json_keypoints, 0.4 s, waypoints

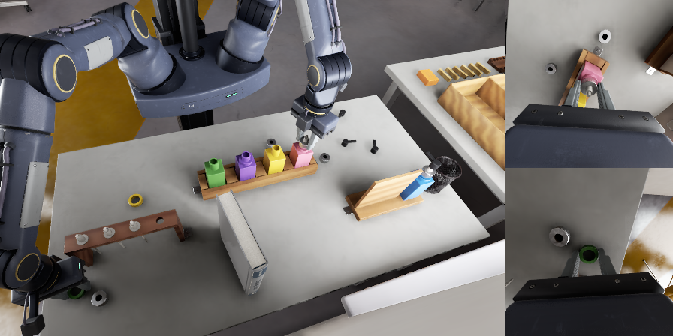R 564 -494 15, 0 0 -100, -1 -100 0, 35. L 474 152 128, 0 0 -100, 97 23 0, 31. Base. Camera 826 -215 693, -48 28 -83, 44 90 5
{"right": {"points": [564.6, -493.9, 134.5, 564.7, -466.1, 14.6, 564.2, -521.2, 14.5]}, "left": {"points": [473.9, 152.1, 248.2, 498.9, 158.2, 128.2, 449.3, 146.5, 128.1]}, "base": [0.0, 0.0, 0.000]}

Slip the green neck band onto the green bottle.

{"right": {"points": [564.7, -493.7, 134.4, 564.8, -469.8, 14.5, 564.3, -517.1, 14.4]}, "left": {"points": [475.0, 152.4, 246.0, 489.8, 139.0, 125.9, 460.1, 166.2, 126.0]}, "base": [0.0, 0.1, 0.000]}
